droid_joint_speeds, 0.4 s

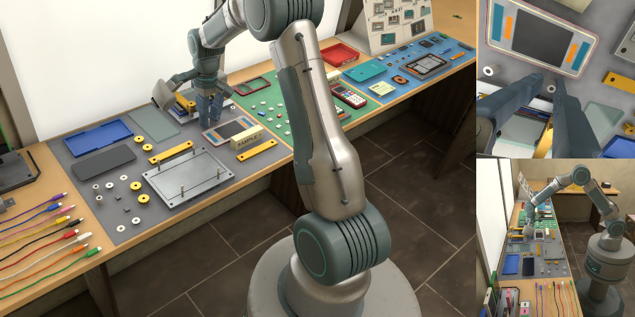R joints 35 36 95 0 48 -15, 506 -339 16, 0 0 -100, 34 94 0, 23. Torso joints 38. Base. Camera 22 474 760, 30 -67 -68, -88 -47 6

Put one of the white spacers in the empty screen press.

[0.00, 0.00, 0.00, 0.00, 0.00, 0.00, 0.92, 0.000, 0.000, 0.000, 0.000]
